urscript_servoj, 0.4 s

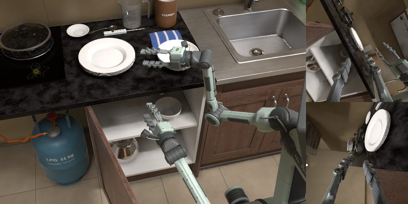R joints 33 43 33 121 22 -91 -80, 522 -595 1081, 84 -50 -20, -15 13 -98, 42. L joints 75 -7 -68 74 -95 26 58, 559 -393 973, 15 -98 -14, -25 -17 95, 43. Torso joints 237. Camera 760 478 1952, -17 -68 -72, -97 24 1
servoj([0.5840, 0.7589, 0.5701, 2.1135, 0.3917, -1.5857, -1.4026]) # right
rq_move(162) # right
servoj([1.3043, -0.1171, -1.1851, 1.2834, -1.6645, 0.4615, 1.0094]) # left
rq_move(161) # left
set_torso([0.237])

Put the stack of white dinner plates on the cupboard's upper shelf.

servoj([0.4895, 0.6770, 0.4960, 1.9606, 0.1414, -1.3866, -1.3260]) # right
servoj([1.3388, -0.1664, -1.1640, 1.1904, -1.5862, 0.5566, 1.0851]) # left
